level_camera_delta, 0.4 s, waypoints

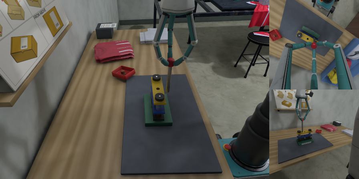R 97 282 465, 0 100 0, -1 0 -100, 17, tips 0 -16 199, 13 7 198, -13 7 198. Camera 542, -2 64 77, 100 4 0

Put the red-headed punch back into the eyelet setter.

R469502532500500500485t500509497i489493496m511493496
